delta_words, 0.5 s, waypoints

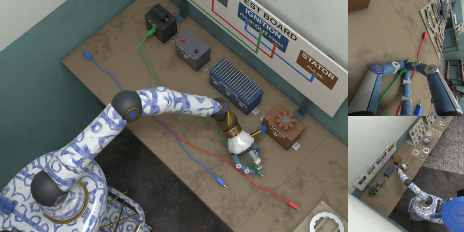R 206 1534 442, 51 58 -64, -49 -41 -77, 7, tips 0 -13 145, 6 4 142, -12 9 146. Camera 1550, -4 92 38, 100 5 0

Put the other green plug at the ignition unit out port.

R up 25 tipaway 0 close 7t500501500i502501502m502494499
